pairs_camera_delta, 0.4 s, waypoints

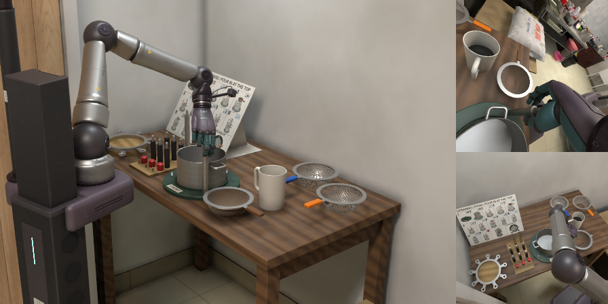R -71 -5 2116, -11 89 44, 20 45 -87, 21, tips 15 29 124, 24 65 125, 6 65 125, -10 40 64, -21 39 57. Base. Camera 937, 1 -93 -36

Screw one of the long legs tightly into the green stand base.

position x=-3 y=-2 z=+1 rotation rx=+2.9 ry=-59.7 rz=-22.3 grip=-1 thumb thumb_x=-1 thumb_y=+1 thumb_z=+0 index index_x=+0 index_y=+0 index_z=+0 middle middle_x=+0 middle_y=+0 middle_z=+0 ring ring_x=+0 ring_y=+0 ring_z=+1 little little_x=+1 little_y=+0 little_z=+1 | base forward=+0 left=+0 turn_left=+0.0
